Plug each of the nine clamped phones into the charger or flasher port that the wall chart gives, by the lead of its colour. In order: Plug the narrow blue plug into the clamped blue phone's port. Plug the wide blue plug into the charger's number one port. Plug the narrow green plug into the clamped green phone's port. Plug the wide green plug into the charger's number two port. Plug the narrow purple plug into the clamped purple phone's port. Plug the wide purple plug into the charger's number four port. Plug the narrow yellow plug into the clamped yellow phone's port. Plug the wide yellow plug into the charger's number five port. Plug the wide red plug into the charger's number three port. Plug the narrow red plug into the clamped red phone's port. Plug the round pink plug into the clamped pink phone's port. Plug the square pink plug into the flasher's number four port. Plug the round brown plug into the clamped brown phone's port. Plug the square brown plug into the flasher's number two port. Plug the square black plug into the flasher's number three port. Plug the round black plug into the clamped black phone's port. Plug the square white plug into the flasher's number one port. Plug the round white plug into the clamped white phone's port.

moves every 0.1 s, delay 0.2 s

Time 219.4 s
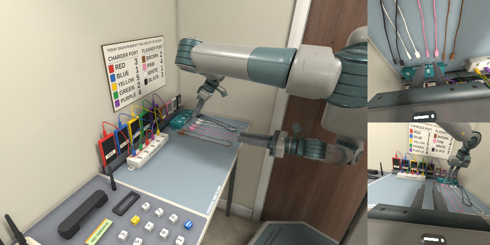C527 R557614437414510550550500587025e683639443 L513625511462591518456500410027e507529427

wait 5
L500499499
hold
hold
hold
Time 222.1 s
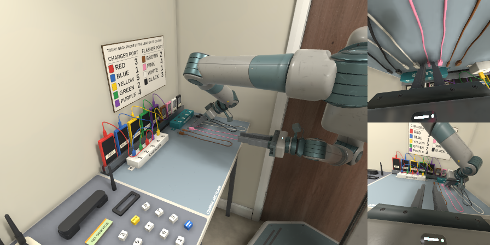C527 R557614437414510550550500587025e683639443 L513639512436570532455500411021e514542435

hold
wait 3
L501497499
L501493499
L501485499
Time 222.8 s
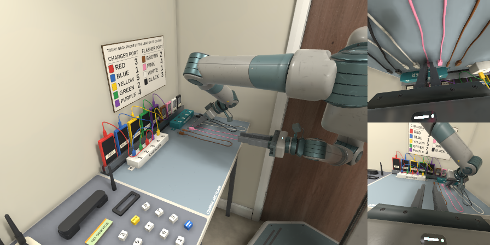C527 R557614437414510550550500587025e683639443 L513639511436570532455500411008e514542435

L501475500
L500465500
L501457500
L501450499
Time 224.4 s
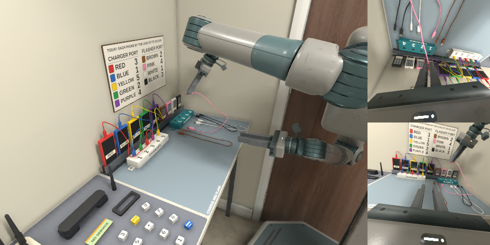C527 R557614437414510550550500587025e683639443 L504592514453588500500500400008e514513433

L482501505508463478500
L482502505510464478500
L483502505512464479500
L483502505514463481500
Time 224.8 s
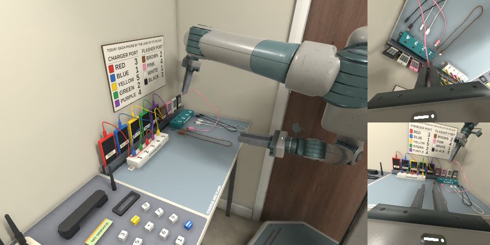C527 R557614437414510550550500587025e683639443 L498592516479597491540500408008e516520437

L483501505516463482500
L484501505518463484500
L484501506520463486500
L485502507521463487500
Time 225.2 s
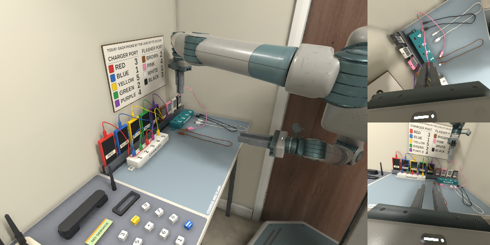C527 R557614437414510550550500587025e683639443 L493593518502600502573500432008e513525434

L485501507522463489500
L486500508523463491500
L485500509524463494500
L484500510525463497500
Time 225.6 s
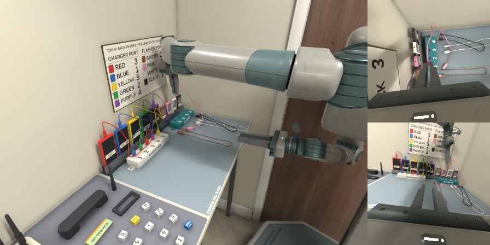C527 R557614437414510550550500587025e683639443 L487594520509596527594501467008e502529421

L484501511525463499500
L485501511524465501500
L487501511522468502500e492507481
Re499498501 L489503510518473503500
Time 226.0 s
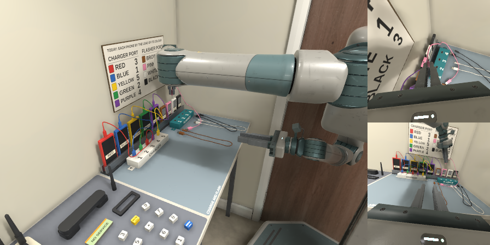C527 R557614437414510550550500587025e683639443 L481595523494585552600502508008e494533404

L492507510514480503500
L494512509509486503500
L496516508
L497516507
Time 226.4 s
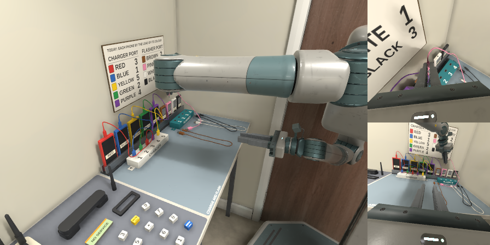C527 R557614437414510550550500587025e683639443 L477597526475573563593500536008e492536399

L498514505501499500500
L500508503
L501504501
hold
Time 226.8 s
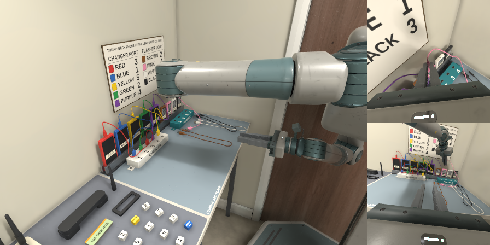C527 R557614437414510550550500587025e683639443 L476602528471571564591500541008e493541401

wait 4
L502498500
hold
hold
L502500500e501499504
L502502500e501499503
L502503500
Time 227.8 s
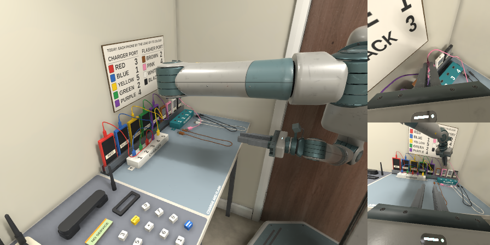C527 R557614437414510550550500587025e683639443 L476603529472571564591500541008e493541401

L502503499
L502503499
L502504499
L501505500
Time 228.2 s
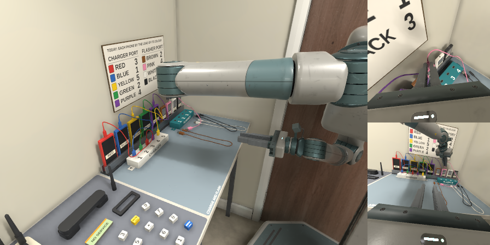C527 R557614437414510550550500587025e683639443 L476604529472571564591500540008e493541401

L501506500
hold
hold
hold
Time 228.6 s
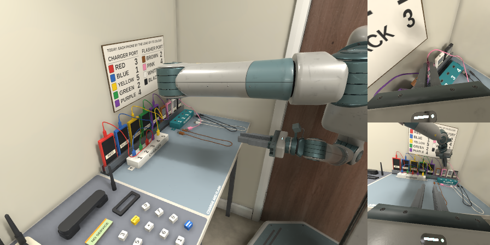C527 R557614437414510550550500587025e683639443 L476605528471571565591500541008e493542401

hold
L501501500
L501498500500500500500
L501497500502500501500
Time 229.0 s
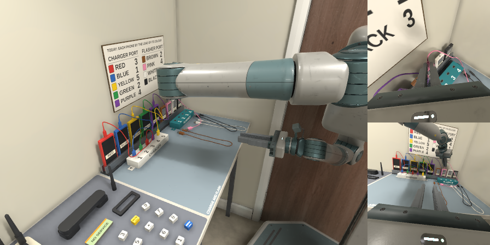C527 R557614437414510550550500587025e683639443 L476605528471570565591500541008e493542401

L501497500505500503500
L501498500
L502500500504500502500
L502503500
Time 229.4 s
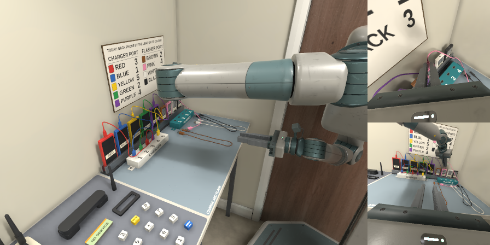C527 R557614437414510550550500587025e683639443 L476605529470569566591500541008e493543400

L501505500
L501504500
hold
hold
